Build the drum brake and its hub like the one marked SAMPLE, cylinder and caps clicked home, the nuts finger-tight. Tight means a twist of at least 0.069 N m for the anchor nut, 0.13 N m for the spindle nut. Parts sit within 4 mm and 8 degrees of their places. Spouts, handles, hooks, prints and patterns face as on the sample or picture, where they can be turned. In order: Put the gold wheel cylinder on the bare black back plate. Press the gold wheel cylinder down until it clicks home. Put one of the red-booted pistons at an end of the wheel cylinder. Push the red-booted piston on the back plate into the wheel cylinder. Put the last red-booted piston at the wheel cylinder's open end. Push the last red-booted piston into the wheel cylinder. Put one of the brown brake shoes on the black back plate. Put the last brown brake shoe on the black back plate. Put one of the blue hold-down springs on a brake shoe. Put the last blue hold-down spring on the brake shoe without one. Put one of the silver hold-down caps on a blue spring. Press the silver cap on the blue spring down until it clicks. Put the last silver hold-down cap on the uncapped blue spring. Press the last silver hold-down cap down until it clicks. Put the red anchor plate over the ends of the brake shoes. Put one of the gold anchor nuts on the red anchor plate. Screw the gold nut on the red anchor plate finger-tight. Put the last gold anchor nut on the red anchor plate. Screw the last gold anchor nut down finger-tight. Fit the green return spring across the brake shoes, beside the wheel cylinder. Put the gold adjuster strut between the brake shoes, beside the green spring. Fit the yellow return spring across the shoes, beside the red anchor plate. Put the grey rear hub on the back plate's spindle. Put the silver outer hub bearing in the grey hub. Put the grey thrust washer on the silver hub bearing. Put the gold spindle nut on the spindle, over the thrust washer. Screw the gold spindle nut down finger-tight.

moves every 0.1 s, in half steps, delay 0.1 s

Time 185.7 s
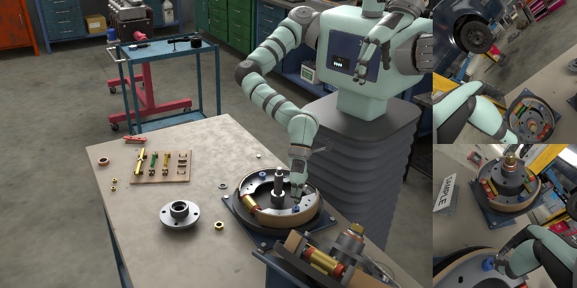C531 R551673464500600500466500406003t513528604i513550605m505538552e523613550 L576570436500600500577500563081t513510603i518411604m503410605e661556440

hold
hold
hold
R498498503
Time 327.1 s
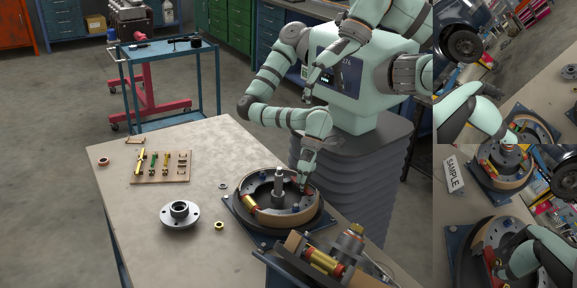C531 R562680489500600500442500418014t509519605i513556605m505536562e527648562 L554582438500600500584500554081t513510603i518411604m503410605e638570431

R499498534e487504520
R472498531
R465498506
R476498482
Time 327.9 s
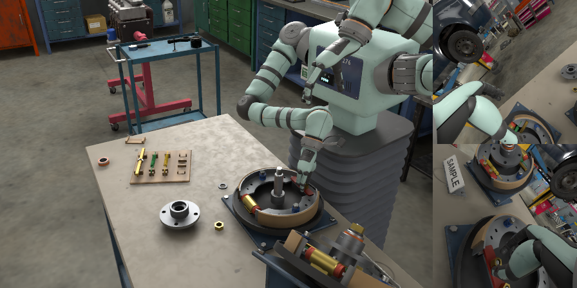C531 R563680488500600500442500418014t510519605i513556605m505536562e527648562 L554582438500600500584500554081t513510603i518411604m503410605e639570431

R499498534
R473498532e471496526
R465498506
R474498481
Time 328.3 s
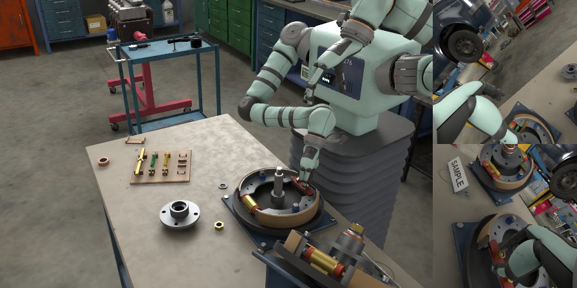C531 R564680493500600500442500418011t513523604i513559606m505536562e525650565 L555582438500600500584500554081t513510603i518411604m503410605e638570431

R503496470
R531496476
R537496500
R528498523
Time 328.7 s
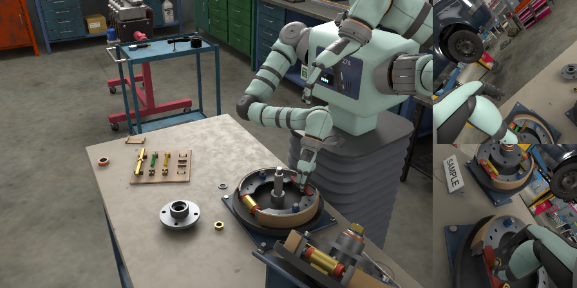C531 R563680488500600500442500418014t510519605i513556605m505536562e526648561 L554582438500600500584500554081t513510603i518411604m503410605e638570431

R498498533
R473498530
R465498506
R472498484e485480494
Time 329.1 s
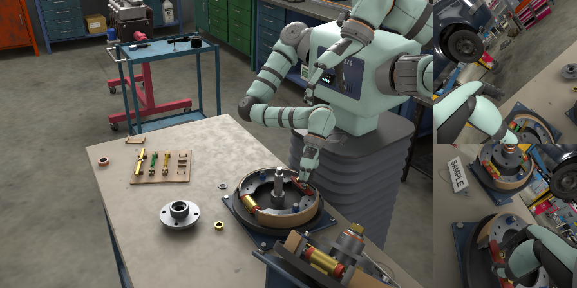C531 R564680493500600500442500418011t513523604i513558606m505536562e525650565 L555582438500600500584500554081t513510603i518411604m503410605e638570431

R485496484
R498496493
hold
hold
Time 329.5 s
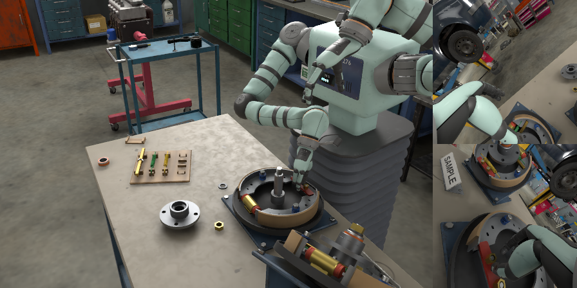C531 R560680490500600500442500418010t513523604i513556605m505536562e523648564 L554582438500600500584500554081t513510603i518411604m503410605e638570431

R519498492
R535498484
R537496500
R527496520t504504500
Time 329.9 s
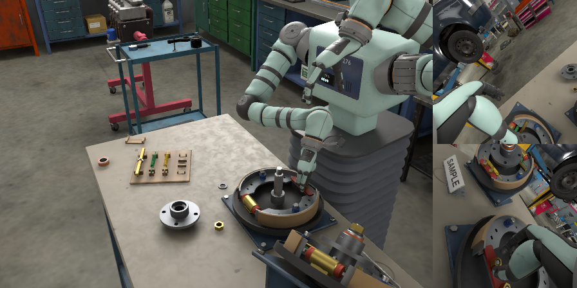C531 R563680488500600500442500418013t510520605i513556605m505536562e526648562 L554582439500600500584500554081t513510603i518411604m503410605e638570431

R500498533t501502500
R474498531
R464498508e473486512
R473498482
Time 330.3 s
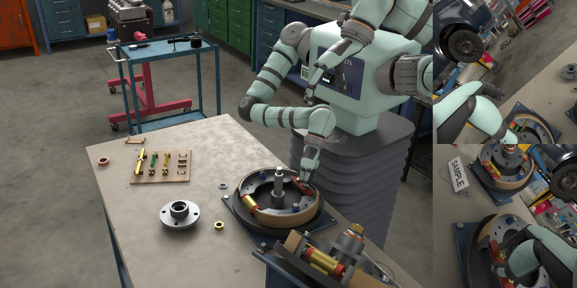C531 R565680492500600500442499418011t513523604i513559606m505536562e526650565 L555582438500600500584500554081t513510603i518411604m503410605e638570431

R502498471
R529496474
R537496497t502501500
R529498522t504504500
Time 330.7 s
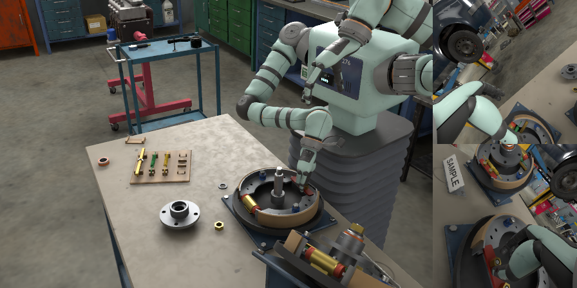C531 R563680488500600500442500418014t509519605i513556605m505536562e526648562 L554582438500600500584500554081t513510603i518411604m503410605e638570431

R499498534
R472498531
R465498506e474484511
R476498482
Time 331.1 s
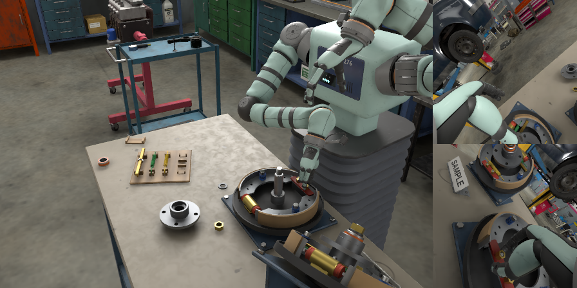C531 R564680493500600500442500418011t513523605i513558606m505536562e525650565 L555582438500600500584500554081t513510603i518411604m503410605e638570431

R503498472
R529496474
R537496497
R528496523
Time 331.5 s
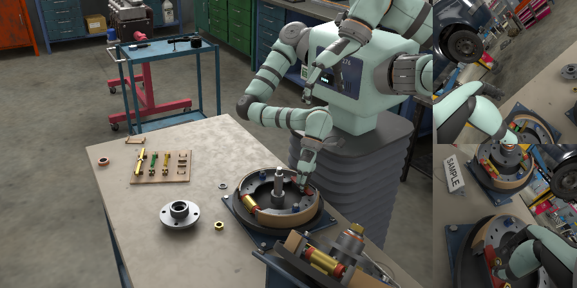C531 R563680488500600500442500418014t510519605i513556605m505536562e526648561 L554582438500600500584500554081t513510603i518411604m503410605e638570431

R499498534
R472498531
R465498506
R474498481
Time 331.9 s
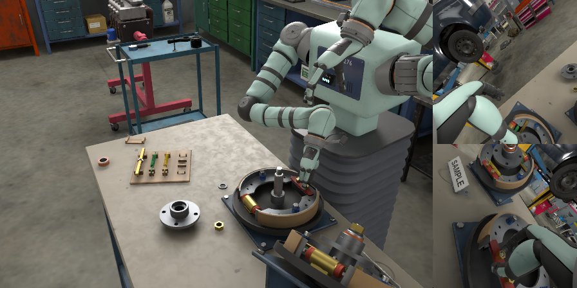C531 R564680493500600500442500418012t513523605i513558606m505536562e525650565 L555582438500600500584500554081t513510603i518411604m503410605e638570431

R502498471e505484474
R531496476
R538496499
R529496522
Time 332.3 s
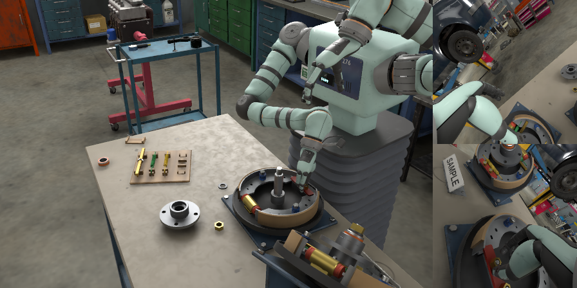C531 R563681488500600500442500418013t507520605i513556605m505536562e526648561 L554582438500600500584500554081t513510603i518411604m503410605e638570431

R499498534
R472498531
R465498506
R472498484
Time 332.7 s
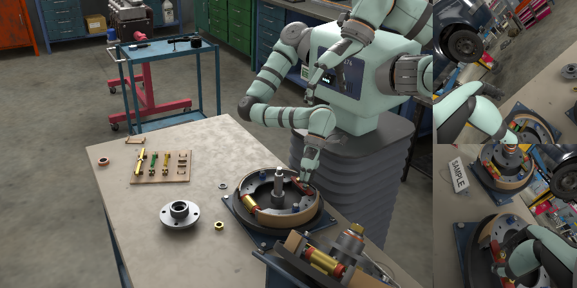C531 R564680492500600500443499418012t513523605i513559606m505536562e525650565 L555582438500600500584500554081t513510603i518411604m503410605e638570431

R502498471
R529496474e522494467
R538496499e518502483
R530496523
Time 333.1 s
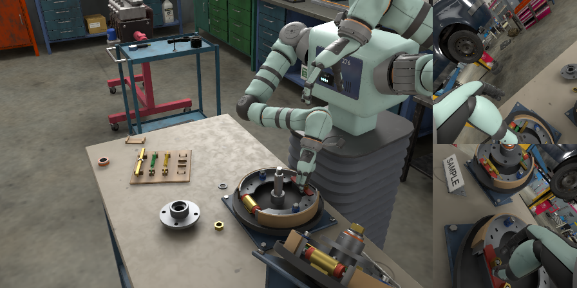C531 R563681488500600500442500418014t508519605i513556605m505536562e526648562 L554582439500600500584500554081t513510603i518411604m503410605e638570431

R500498533
R473498530
R464498508
R472498484
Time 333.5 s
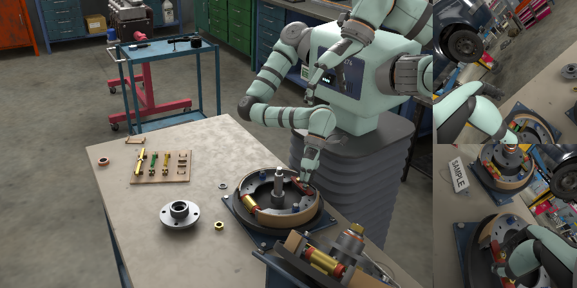C531 R564680492500600500443499418012t513523605i513559606m505536562e525650565 L555582438500600500584500554081t513510603i518411604m503410605e638570431

R502498471
R529496474
R537496497
R529496522t505504499e508508503
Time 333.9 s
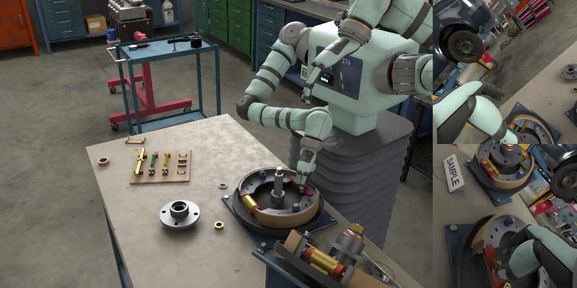C531 R563681488500600500442500418014t508519605i513556605m505536562e526648562 L554582439500600500584500554081t513510603i518411604m503410605e638570431

R500498533e486504519
R474498531
R465498506
R472498484
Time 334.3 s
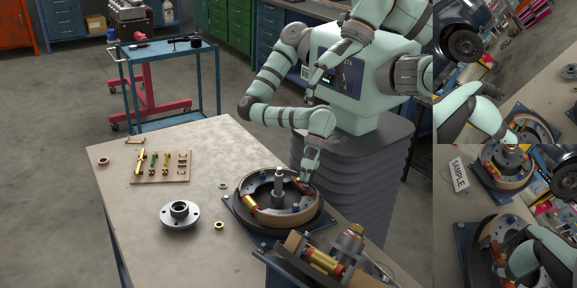C531 R564681492500600500443500418011t513523604i513559606m505536562e525649565 L555582438500600500584500554081t513510603i518411604m503410605e638570431

R502498474
R531496476
R537496497t502501500
R529496522t505504500
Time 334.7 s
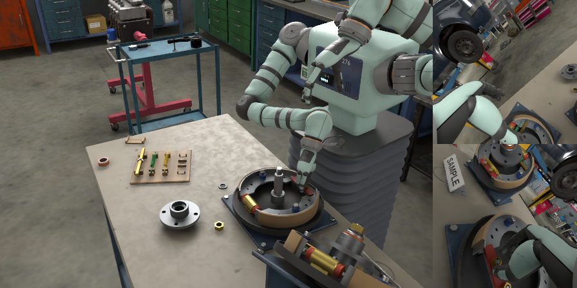C531 R563681488500600500442500418013t508520604i513556605m505536562e526648562 L554582439500600500584500554081t513510603i518411604m503410605e638570431

R500498533
R473498530t500501500e472494527
R464498508
R472498484
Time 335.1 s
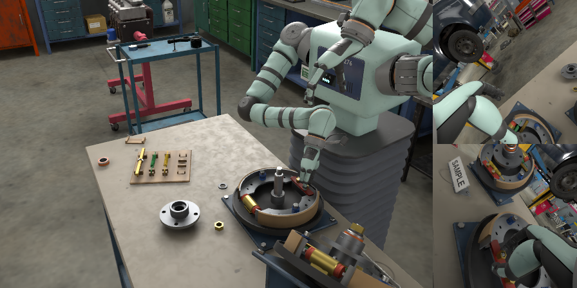C531 R564681492500600500443499418011t513523604i513559606m505536562e525650565 L555582438500600500584500554081t513510603i518411604m503410605e638570431

R502496471
R531496476
R538496499
R530496520t506504500
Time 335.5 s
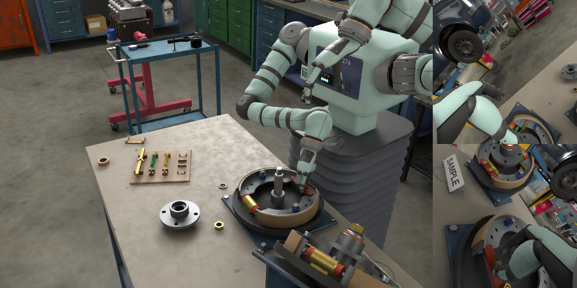C531 R563681488500600500442500418013t508520604i513556605m505536562e526648562 L554582439500600500584500554081t513510603i518411604m503410605e638570431

R501498518t503502500
R478498509t501501500
R480496503
hold
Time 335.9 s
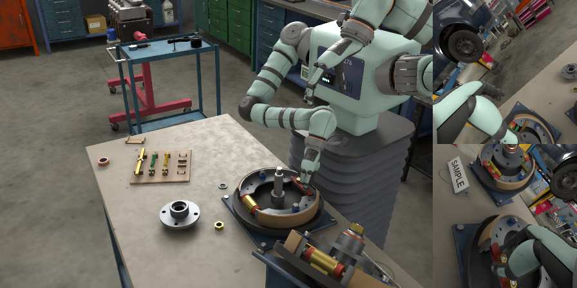C531 R564681490500600500442500418010t513523604i513556605m505536562e526649563 L555582438500600500584500554081t513510603i518411604m503410605e638570431

R500498503
hold
hold
hold
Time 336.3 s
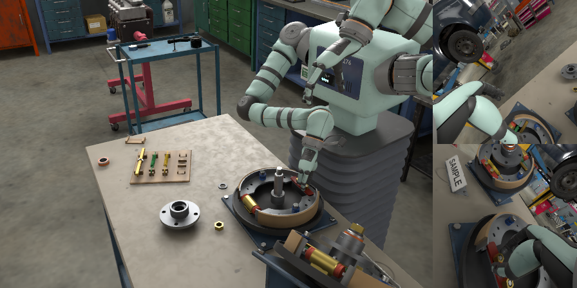C531 R563681490500600500442500418010t513523604i513556605m505536562e526649563 L554582438500600500584500554081t513510603i518411604m503410605e638570431

R500498503500492500500
R498498503500486500500e480482500
R498496503500478500500
R498496503500470500500
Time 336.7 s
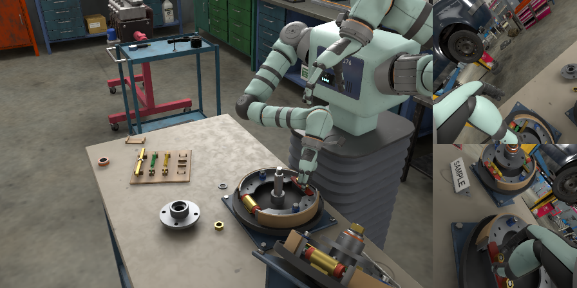C531 R563681491500600500447500415010t513523604i513556605m505536562e524647564 L554582438500600500584500554081t513510603i518411604m503410605e638570431

R496496502500466500500
R496498502500464500500
R498498503500466500500
R498498503498468499500
